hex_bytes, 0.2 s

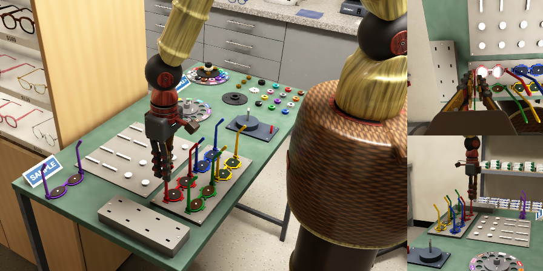R -77 652 809, -1 100 1, 50 0 87, 10. Base. Camera 754, 2 55 83, 100 -3 0

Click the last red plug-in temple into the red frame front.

80A7F9731800800800EC9800800800
